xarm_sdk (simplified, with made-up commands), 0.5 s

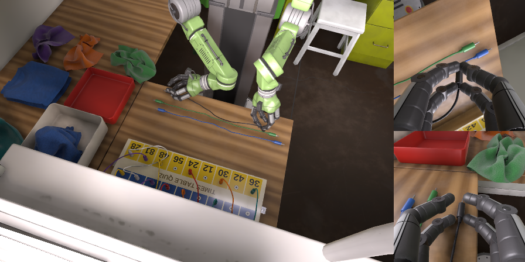R 265 -195 31, 14 -88 -46, -99 -15 0, 11, tips 18 -14 146, 18 13 145, -18 13 146, -18 -14 145. L 343 212 85, 17 22 -96, 41 87 27, 0, tips 18 6 147, 18 -6 148, -18 -9 147, -18 9 148. Base. Camera 911 99 942, -46 -13 -88, -30 95 2
right.set_servo_cartesian([264.9, -195.3, 30.7, 179.9, -62.4, -81.2])
right.set_gripper_position(74)
right.move_thumb(18.3, -13.7, 145.9)
right.move_index(18.4, 13.3, 145.3)
right.move_middle(-18.4, 13.2, 145.6)
right.move_ring(-18.4, -14.2, 145.1)
left.set_servo_cartesian([343.1, 212.0, 84.7, 164.2, 3.1, 154.1])
left.set_gripper_position(0)
left.move_thumb(18.3, 6.0, 147.2)
left.move_index(18.4, -6.0, 147.6)
left.move_middle(-18.4, -9.2, 147.5)
left.move_ring(-18.4, 8.6, 147.6)
base.move(0.0, 0.0, 0.0)

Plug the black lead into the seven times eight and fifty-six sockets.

right.set_servo_cartesian([265.3, -195.3, 25.9, 179.9, -62.1, -81.2])
right.move_thumb(18.3, -12.1, 146.6)
right.move_index(18.4, 12.5, 146.9)
right.move_middle(-18.4, 13.1, 146.8)
right.move_ring(-18.4, -12.8, 146.8)
left.set_servo_cartesian([343.1, 212.1, 84.7, 164.2, 3.1, 154.1])
left.move_thumb(18.3, 1.0, 145.2)
left.move_index(18.4, 2.1, 144.7)
left.move_middle(-18.4, -1.9, 144.8)
left.move_ring(-18.4, 1.0, 145.0)
base.move(-0.2, 0.0, 0.0)
